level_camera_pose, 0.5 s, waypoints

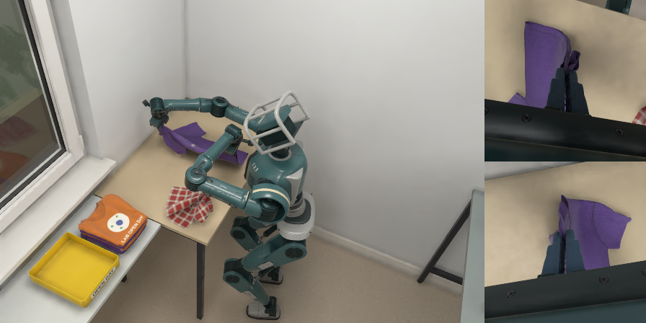R -306 1483 1735, -1 91 41, 40 -37 84, 4. L 70 1485 1563, 8 93 36, -39 36 -85, 4. Base. Camera 1649, 5 70 71, 100 -7 0
R423871684499591541540463584004 L517871641508593536461536415004 B500500500

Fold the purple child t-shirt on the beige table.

R419880676497592538540466585006 L514881633506594533461533414006
